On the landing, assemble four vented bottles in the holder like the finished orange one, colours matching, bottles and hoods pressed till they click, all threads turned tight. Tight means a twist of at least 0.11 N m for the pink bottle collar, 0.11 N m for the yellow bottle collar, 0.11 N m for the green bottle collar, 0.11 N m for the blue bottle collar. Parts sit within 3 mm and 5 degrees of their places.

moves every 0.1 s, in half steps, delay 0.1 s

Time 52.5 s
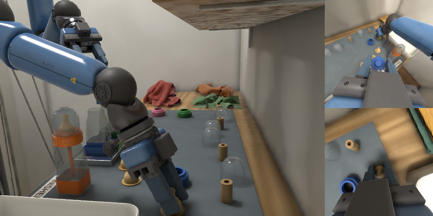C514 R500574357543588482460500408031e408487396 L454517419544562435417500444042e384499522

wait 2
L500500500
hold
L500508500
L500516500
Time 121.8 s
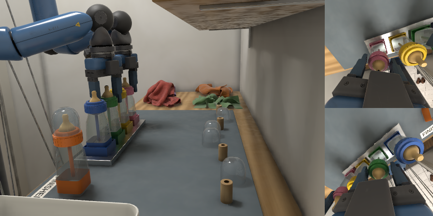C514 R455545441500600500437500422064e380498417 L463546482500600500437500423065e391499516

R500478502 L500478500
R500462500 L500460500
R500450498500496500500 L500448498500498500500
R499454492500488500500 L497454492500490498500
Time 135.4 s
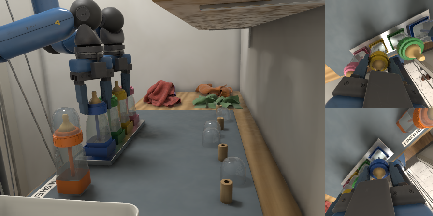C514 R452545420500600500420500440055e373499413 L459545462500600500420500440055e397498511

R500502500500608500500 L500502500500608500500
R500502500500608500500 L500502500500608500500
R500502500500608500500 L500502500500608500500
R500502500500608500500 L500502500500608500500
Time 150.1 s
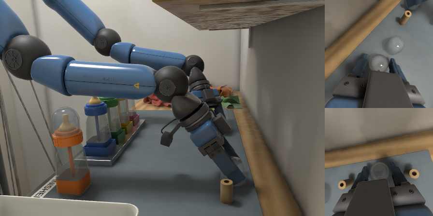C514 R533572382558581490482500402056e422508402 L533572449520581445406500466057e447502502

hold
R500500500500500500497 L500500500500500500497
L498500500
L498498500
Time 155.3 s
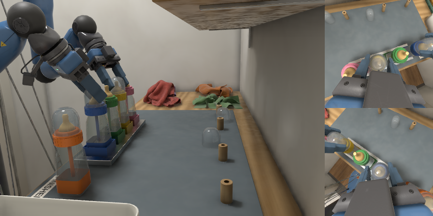C514 R454536422549580534557500418051e356527415 L461536460546581463438500422051e378527525

hold
hold
L498498500
R500496500 L500498500
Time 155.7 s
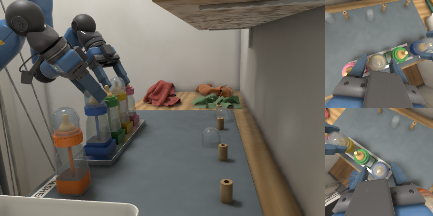C514 R453535422548581534557500418067e356526415 L461535461546581464438500422067e378527525

R498486498 L498488502
R493472495 L494472505
R489458491 L489454509
R493454493500500500505 L495448511500498500505
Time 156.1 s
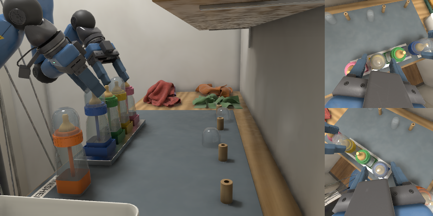C514 R452531421548581534557500418067e358527415 L460531461546581464438500422067e380527524

R512468501498500500500 L517462506500496502500
R537490510498498502500 L547480503500494502500
R562512520498498504500 L575500502502492504500
R581528524498498504500 L593516508505488506500
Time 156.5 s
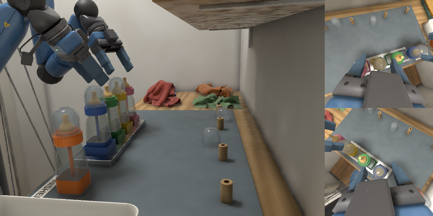C514 R455526421548581533558500418072e366527413 L464524463546581465440500420072e387527519

R591538523498498502500 L601528520504486504500
R593544520496498502500 L598534530502484502500
R592546518496500502500 L593540538500482502500
R594546516496500504500 L589544543502484504500
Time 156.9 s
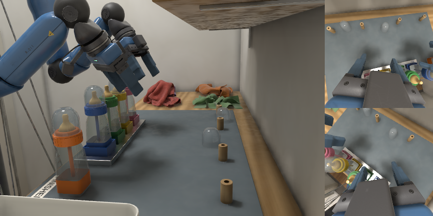C514 R477535426544584532559500419072e380526412 L488531467547584472450500413072e399526512

R596548514 L591548543502484504500
R596550514498498502500 L593548538502484502500
R594552514496498502500 L595548538502484502500
R594550514496500502500 L593548538502482502500
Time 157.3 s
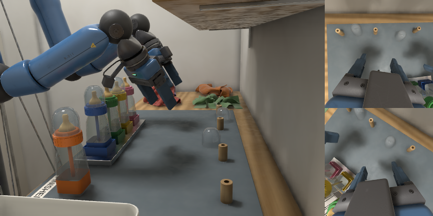C514 R498545430541586531560500420072e396523412 L508541476547586479460500408072e409524511

R594548512496500504500 L591548539502482502500
R590546513 L591548539502484504500
R580542512496498502500 L591548539500484504500
R565534507 L586546537500484502500
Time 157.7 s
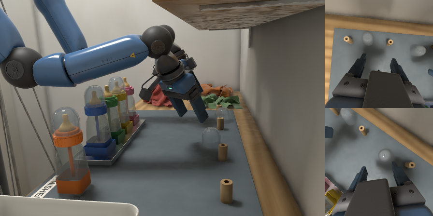C514 R518556433538587530561501420072e414515413 L528551484547587486472500404072e423519510

R545522505498500500500 L578540532502486502500
R524512501 L563532526502490502500
R508504499 L540520518500492500500
L521510510
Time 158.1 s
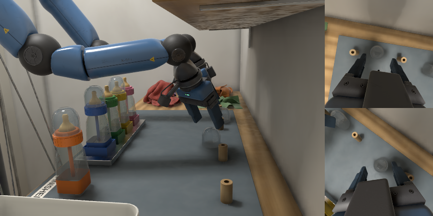C514 R527560434537588529561500421072e424507414 L544560491546588491481500402072e437511510

L508504503
hold
R500500500
hold
hold
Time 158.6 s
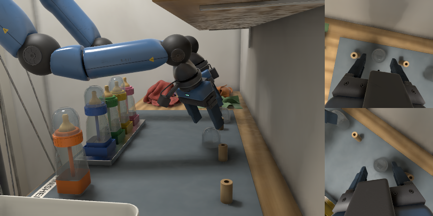C514 R526560434538588529561500421072e424507414 L546560492546588491483500402072e440509510

R504508502 L502510498
R508520501 L506522497
R513538505 L515538494
R515550506 L523548493
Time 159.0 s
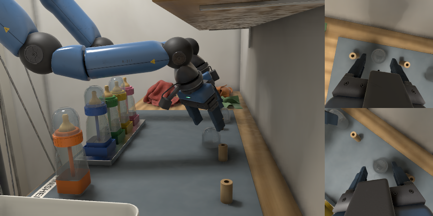C514 R527563434538588529561500421072e426506415 L547563491546588491483500402072e441509510

R511544507 L522542496
R507528505500500500478 L514528499500500500478
R502514502 L504512500
L500502500
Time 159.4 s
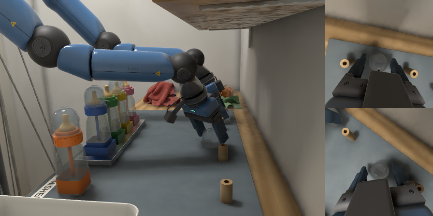C514 R530572435537588529561500421072e430503415 L551572490546588492483500402072e447504508

R498500500
hold
R500500500500500500497 L500500500
R500500500500500500497
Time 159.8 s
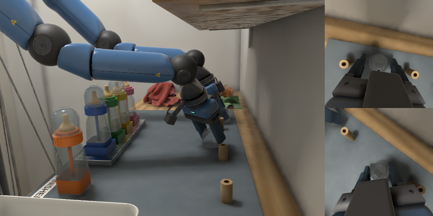C514 R530572435537588529561500421052e430502415 L551572490546588492483500402072e447503508

hold
R500498500 L500498500
R500488500 L500488500
R498474500 L498474500500500500497
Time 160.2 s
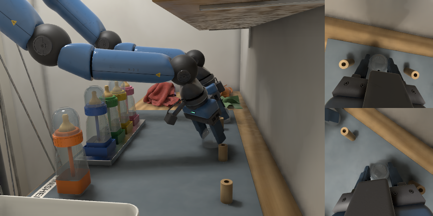C514 R530572435537588529561500421052e430502415 L551573490546588492483500402052e447503508

R488458501500502500500 L488460499
R476444503500504500500 L474446497500504500500
R450438505500506500500 L449442493500510500500
R426438506500510500500 L425444492500514500500
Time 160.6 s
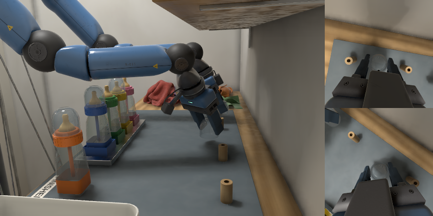C514 R528564436538588528560500420052e426506415 L549564490546588491481500402052e443507509

R414442507500512500500 L411448491500516500500
R412442507500512500500 L406448490500516500500
R410444507500512502500 L406450488500516502500
R410444509500512502500 L406452490500518502500
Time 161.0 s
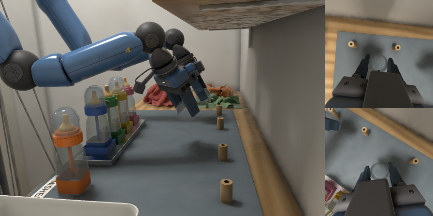C514 R513552437540588525554500416052e409517416 L533554488545588486472500404052e427517511

R410444507500512502500 L406452490500518500500
R410446507500512500500 L404452488500518500500
R410446507500512500500 L404452488500518502500
R409446510500512502500 L404452488500518502500
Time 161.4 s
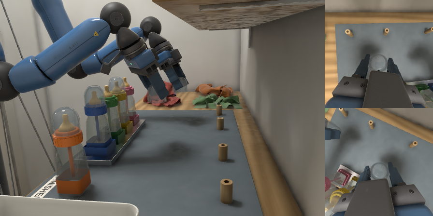C514 R491538439542588521544500410052e395523416 L510541486543588480458500409052e413523513

R408448508500512502500 L404452488500518502500
R408454508500512502500 L404454488500518502500
R414468509500512500500 L404456488500518500500
R426484506500510500500 L404462488500518500500
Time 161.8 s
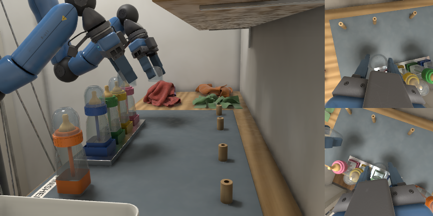C514 R470527441544588517536500407052e384526417 L488531483540588475447500415052e403526515

R446496504500508502500 L408474490500516502500
R468502501 L423488492500514502500
R486504501 L447498494500510500500
L469504495500506500500
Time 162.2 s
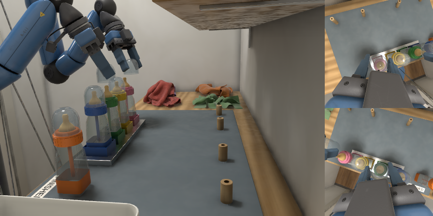C514 R458525442545588514530500405052e376527415 L469525481537588471437500422052e392527517

R502500502500500500500 L486504497
hold
hold
hold
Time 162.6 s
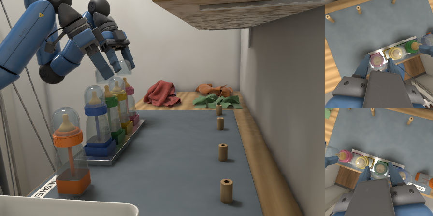C514 R458525442545588514530500405052e375527415 L465525481536588470435500424052e388527518

R498510500500500500490 L500510500500500502490
R498522500500500500490 L498522500500500502490
R500532500500500500490 L498532500500500500490
R500536500 L500536500
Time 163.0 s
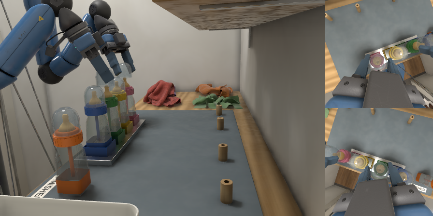C514 R458528442545588514530500405052e373527414 L465528481535589470435500424052e386527519

R500534500 L500534500
R500530500 L500530500
R500524500 L500524500
R500520500 L500520500
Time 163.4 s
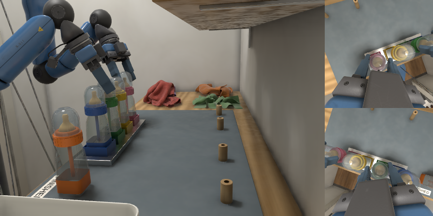C514 R458536442545588514530500405051e368527413 L465536481535588470435500424051e381527521

R502520502 L502520498
R504528502 L504528498
R504530502 L504530498
R504528502 L504526496
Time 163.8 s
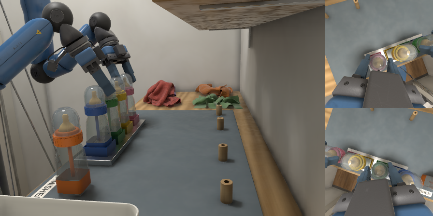C514 R458537442547587514530499405051e367527412 L465537481537588469435501424051e379527521

R500512500 L500512498
R496498498 L498496500
R496494498 L498494502
hold
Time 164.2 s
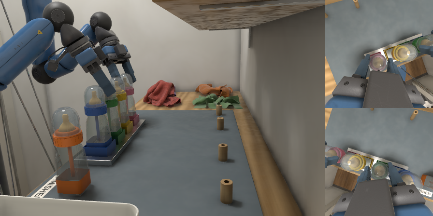C514 R458537442546588514530500405051e366527412 L465537481536588469435500424051e379527521

L496492500
hold
R496494498500500502516 L496494500500500500516
hold
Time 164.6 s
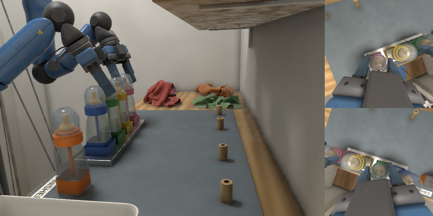C514 R458537442545588514530500405051e367527412 L465537481536588469435500424051e379527521

hold
hold
hold
L500500502
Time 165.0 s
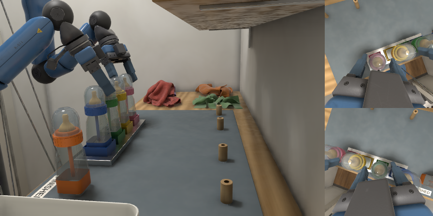C514 R457536442545588514530500405067e367527412 L464536481536588469435500424067e379527521

R502498502 L502500502
R498490500 L498490502
R494476499 L494476503
R489458495 L493460507
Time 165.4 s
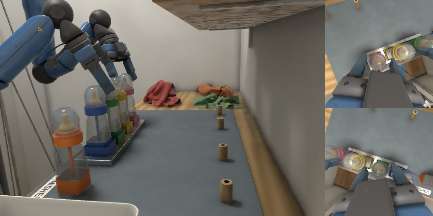C514 R457534442545588514530500405067e368527413 L464534481536588469435500424067e380527521

R487446491500502500512 L497450508500500500513
R492456477500506500500 L517458510500494500500
R502472458500512498500 L539472512500488500500
R511484432500522498500 L543486522500484500500
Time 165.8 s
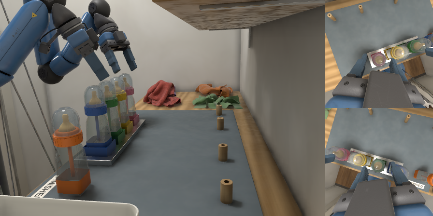C514 R455525438546588513527500404072e372527414 L466525484537588470437500422068e387527519

R515490410500530498500 L532492535502480500500
R515494396500534498500 L516496553502474500500
R515496392500536498500 L503502566502470500500
R514494400500534498500 L495514571502466504500
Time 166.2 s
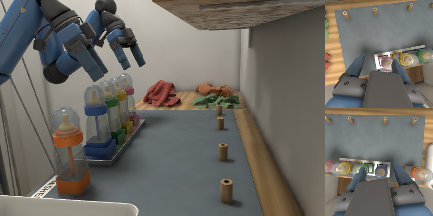C514 R458523421548587504508501400079e372527413 L472524491541588477449501414080e392527518

R513494414498528498500 L495526567503464510500
R510498439498520498500 L496530557503468512500
R508500461498514498500 L495528547503474510500
R504500481 L495522533503480506500
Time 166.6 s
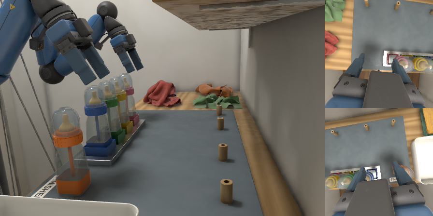C514 R460522401549587494486500401079e375527412 L471529506539591489474500403080e388527519

L496514519500488504500
L497504508500494502500
L498500502
hold
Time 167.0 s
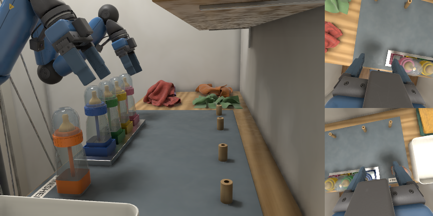C514 R460522400549587492485500401079e375527412 L470532510538592493483500402080e386527519

hold
hold
hold
hold
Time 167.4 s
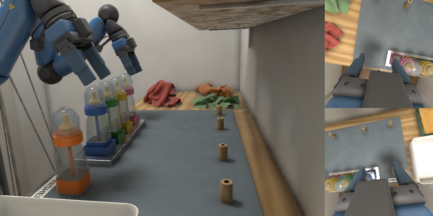C514 R461522400549587492485500401079e375527412 L470532510538592493482500402080e386527519

hold
hold
hold
hold
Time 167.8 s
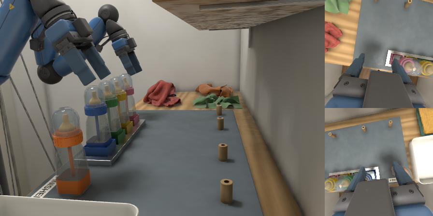C514 R461522400549587492485500401079e375527412 L470532510538592493482500402080e386527519

hold
hold
hold
hold
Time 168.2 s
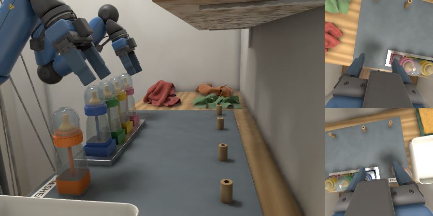C514 R461522400549587492485500401079e375527412 L470532510538592493482500402080e386527519

done
